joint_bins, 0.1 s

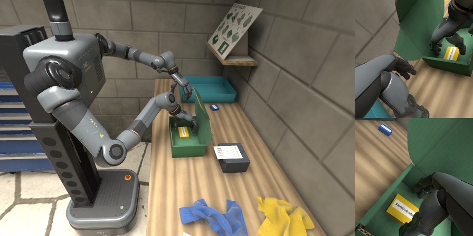R joints 30 25 -56 105 7 -79 61, 543 3 44, 0 0 -100, 99 11 0, 72, tips 17 2 124, 28 91 125, 6 91 125, -17 91 121. L joints 22 67 -32 129 55 -62 26, 521 182 147, -2 -1 -100, -85 53 1, 78, tips 17 1 123, 28 -93 125, 6 -94 125, -17 -94 121. Torso joints 682. Base. Camera 433 -742 662, 7 80 -59, 100 -5 5

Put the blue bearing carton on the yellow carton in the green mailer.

131 128 132 134 132 120 126 193 128 128 128 128 128 128 128 128 128 128 128 128 129 121 122 127 113 120 145 205 128 128 128 128 128 128 128 128 128 128 128 128 128 128 128 128
